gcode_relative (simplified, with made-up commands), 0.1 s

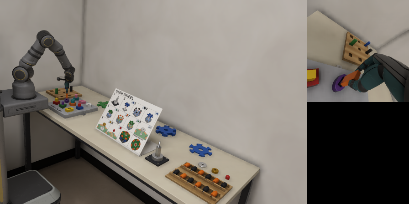R 412 61 913, -1 0 -100, 50 86 -1, 12, tips 13 22 104, 12 56 105, 6 37 53. Base. Camera -680 -1651 1597, 74 58 -33, 65 -75 13

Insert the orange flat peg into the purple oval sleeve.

G91 G1 X-0.4 Y0.7 Z-2.2 A0.3 B-0.4 C0.5 S0.0
